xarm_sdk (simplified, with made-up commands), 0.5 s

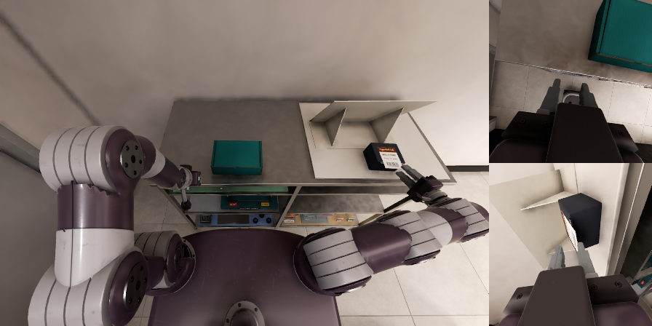R 412 -656 108, 95 21 -23, -25 3 -97, 27. L 364 200 126, 45 0 -89, 0 -100 0, 39. Base. Head 0 57. Camera 10 -3 787, 55 0 -84, 0 -100 0
right.set_servo_cartesian([411.8, -656.3, 108.2, -103.6, 4.6, -78.6])
right.set_gripper_position(248)
left.set_servo_cartesian([364.0, 199.6, 126.5, -179.9, -26.7, -0.2])
left.set_gripper_position(355)
base.move(0.0, 0.0, 0.0)
head.move(0.0, 56.9)

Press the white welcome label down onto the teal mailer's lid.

right.set_servo_cartesian([432.6, -652.7, 94.6, -103.8, 3.9, -78.9])
left.set_servo_cartesian([364.8, 199.6, 126.1, -179.9, -26.8, -0.2])
